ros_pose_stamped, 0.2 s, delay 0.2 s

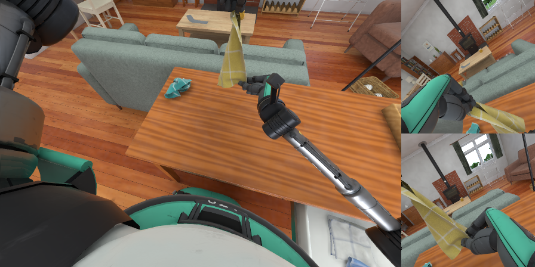R 534 -18 948, 54 75 -39, 83 -54 11, 0, tips 14 38 125, 17 51 125, 5 47 126, -13 47 122, -28 49 109. L 568 43 1137, 26 5 -97, -95 -16 -26, 0, tips 13 -46 122, 22 -47 125, 3 -49 126, -13 -47 122, -28 -49 109. Base. Head 15 54. Camera 122 19 1277, 46 15 -87, 26 -97 -3
right_pose: {position: {x: 0.5341, y: -0.0177, z: 0.9485}, orientation: {x: -0.717, y: -0.424, z: -0.506, w: 0.223}}
right_gripper: {position: 0.0000}
right_thumb: {thumb_x: 0.0143, thumb_y: 0.0379, thumb_z: 0.1254}
right_index: {index_x: 0.0170, index_y: 0.0505, index_z: 0.1254}
right_middle: {middle_x: 0.0049, middle_y: 0.0471, middle_z: 0.1258}
right_ring: {ring_x: -0.0130, ring_y: 0.0468, ring_z: 0.1217}
right_little: {little_x: -0.0279, little_y: 0.0490, little_z: 0.1093}
left_pose: {position: {x: 0.5684, y: 0.0434, z: 1.1370}, orientation: {x: -0.756, y: 0.641, z: -0.083, w: 0.101}}
left_gripper: {position: 0.0000}
left_thumb: {thumb_x: 0.0133, thumb_y: -0.0456, thumb_z: 0.1224}
left_index: {index_x: 0.0222, index_y: -0.0468, index_z: 0.1245}
left_middle: {middle_x: 0.0027, middle_y: -0.0493, middle_z: 0.1260}
left_ring: {ring_x: -0.0127, ring_y: -0.0469, ring_z: 0.1218}
left_little: {little_x: -0.0276, little_y: -0.0490, little_z: 0.1087}
base: {forward: 0.0000, left: 0.0000, turn_left: 0.000}
head: {pan: 0.263, tilt: 0.942}

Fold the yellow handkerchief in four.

right_pose: {position: {x: 0.5221, y: -0.0377, z: 0.9590}, orientation: {x: -0.710, y: -0.516, z: -0.426, w: 0.218}}
right_thumb: {thumb_x: 0.0168, thumb_y: 0.0609, thumb_z: 0.1167}
right_index: {index_x: 0.0193, index_y: 0.0362, index_z: 0.1196}
right_middle: {middle_x: 0.0041, middle_y: 0.0421, middle_z: 0.1232}
right_little: {little_x: -0.0279, little_y: 0.0489, little_z: 0.1093}
left_pose: {position: {x: 0.5530, y: 0.0609, z: 1.1305}, orientation: {x: -0.736, y: 0.667, z: -0.078, w: 0.090}}
left_thumb: {thumb_x: 0.0166, thumb_y: -0.0588, thumb_z: 0.1167}
left_index: {index_x: 0.0201, index_y: -0.0377, index_z: 0.1201}
left_middle: {middle_x: 0.0042, middle_y: -0.0427, middle_z: 0.1223}
left_ring: {ring_x: -0.0127, ring_y: -0.0468, ring_z: 0.1218}
base: {forward: 0.0000, left: -0.0001, turn_left: 0.000}
